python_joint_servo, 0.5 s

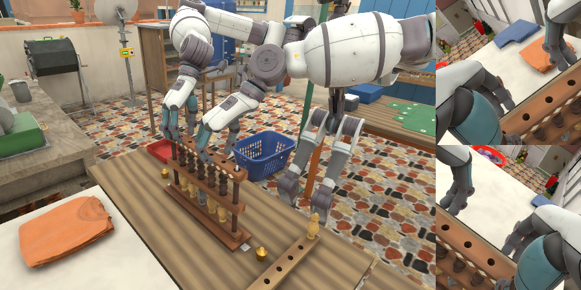R joints 141 46 -117 106 72 -53 65, 796 -157 272, -1 9 -100, 100 8 -1, 39, tips 22 31 152, 33 90 154, 9 89 153. L joints 137 32 -112 98 75 -50 61, 812 1 273, -3 -8 -100, -96 28 0, 39, tips 22 -30 152, 33 -90 154, 9 -90 153. Torso joints 436. Base. Camera 1247 396 623, -65 -59 -49, -67 74 0
right.servo_j([2.453, 0.809, -2.034, 1.842, 1.257, -0.918, 1.135])
right.gripper.move(0.039)
right.move_thumb(0.022, 0.031, 0.152)
right.move_index(0.033, 0.090, 0.154)
right.move_middle(0.009, 0.089, 0.153)
left.servo_j([2.389, 0.553, -1.959, 1.716, 1.316, -0.876, 1.069])
left.gripper.move(0.039)
left.move_thumb(0.022, -0.030, 0.152)
left.move_index(0.033, -0.090, 0.154)
left.move_middle(0.009, -0.090, 0.153)
torso.move(0.436)
base.move(0.000, 0.000, 0.000)

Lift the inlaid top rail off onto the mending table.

right.servo_j([2.429, 0.807, -2.047, 1.846, 1.218, -0.896, 1.161])
right.gripper.move(0.037)
right.move_thumb(0.022, 0.027, 0.153)
right.move_index(0.034, 0.085, 0.154)
right.move_middle(0.009, 0.083, 0.155)
left.servo_j([2.372, 0.549, -1.980, 1.718, 1.283, -0.850, 1.093])
left.gripper.move(0.032)
left.move_thumb(0.022, -0.032, 0.153)
left.move_index(0.033, -0.085, 0.154)
left.move_middle(0.009, -0.084, 0.154)
torso.move(0.435)
